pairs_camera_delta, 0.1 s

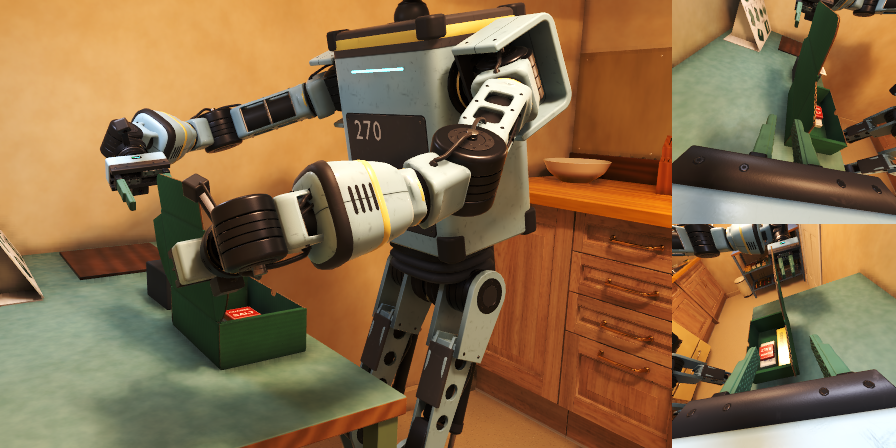R -334 -45 1135, 50 59 -63, -84 17 -51, 71. L -184 66 841, -44 27 86, 85 -18 49, 22. Base. Camera 1205, 2 -98 -19

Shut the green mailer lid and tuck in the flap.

R: position x=+14 y=+17 z=-22 rotation rx=-1.4 ry=+0.0 rz=-0.7 grip=-5 | L: position x=+0 y=+0 z=+0 rotation rx=+0.0 ry=-0.1 rz=+0.1 | base forward=+0 left=+0 turn_left=+0.0
